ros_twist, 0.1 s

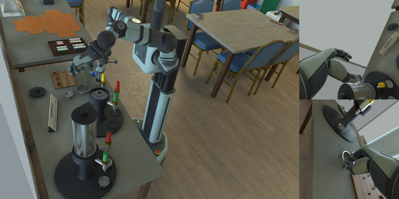R 283 -262 792, 12 11 -99, 71 69 17, 0, tips 12 34 104, 21 43 105, 8 45 106, -8 34 52. L 571 274 1287, -1 0 -100, -93 37 1, 55, tips 13 -5 104, 20 -73 105, 6 -73 106, -8 -34 55. Base. Camera 808 1108 1939, -45 -60 -66, -87 47 16

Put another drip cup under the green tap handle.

right_twist: {linear: {x: 0.046, y: -0.093, z: 0.041}, angular: {x: 0.01, y: 0.00, z: -0.14}}
right_gripper: {position: 0.000}
right_thumb: {thumb_x: 0.000, thumb_y: 0.000, thumb_z: 0.000}
right_index: {index_x: 0.000, index_y: 0.000, index_z: 0.000}
right_middle: {middle_x: 0.000, middle_y: 0.000, middle_z: 0.000}
right_ring: {ring_x: 0.000, ring_y: 0.000, ring_z: 0.000}
left_twist: {linear: {x: -0.009, y: -0.004, z: 0.005}, angular: {x: 0.00, y: 0.00, z: 0.00}}
left_gripper: {position: 0.056}
left_thumb: {thumb_x: 0.000, thumb_y: 0.000, thumb_z: 0.000}
left_index: {index_x: 0.000, index_y: 0.000, index_z: 0.000}
left_middle: {middle_x: 0.000, middle_y: 0.000, middle_z: 0.000}
left_ring: {ring_x: 0.000, ring_y: 0.000, ring_z: 0.000}
cmd_vel: {linear: {x: 0.000, y: 0.000}, angular: {z: 0.00}}
